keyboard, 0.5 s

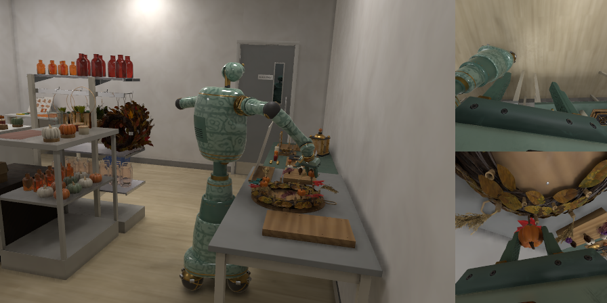R 518 531 1863, 33 88 35, -71 -1 70, 42. L -102 359 2756, 0 100 0, 45 0 89, 80. Base. Camera 683, 1 22 98, 100 -4 0

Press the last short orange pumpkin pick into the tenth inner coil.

R> d1 f22 s6 x10
